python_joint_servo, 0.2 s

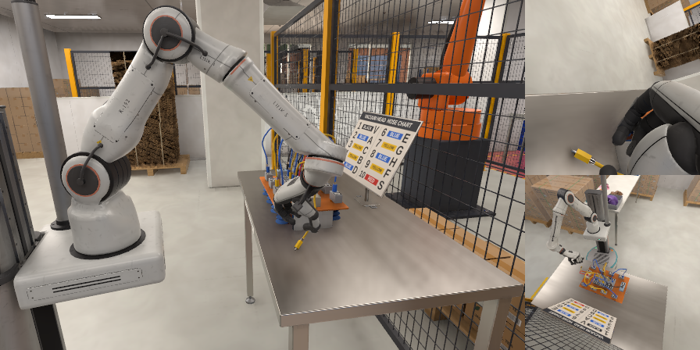R joints 21 29 105 -112 -82 33, 575 -27 961, 38 19 -91, -43 90 0, 17, tips 24 40 155, 24 94 156, 9 62 105, -14 57 94, -31 56 85. Torso joints 588. Base. Camera 199 -790 1368, 31 91 -28, 95 -32 -1
arm.servo_j([0.363, 0.510, 1.840, -1.946, -1.424, 0.568])
arm.gripper.move(0.017)
arm.move_thumb(0.024, 0.040, 0.155)
arm.move_index(0.024, 0.094, 0.156)
arm.move_middle(0.009, 0.062, 0.105)
arm.move_ring(-0.014, 0.057, 0.094)
arm.move_little(-0.031, 0.056, 0.085)
torso.move(0.588)
base.move(0.000, 0.000, 0.000)

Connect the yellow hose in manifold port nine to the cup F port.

arm.servo_j([0.363, 0.494, 1.895, -1.922, -1.329, 0.527])
arm.move_index(0.024, 0.093, 0.156)
arm.move_little(-0.030, 0.056, 0.084)
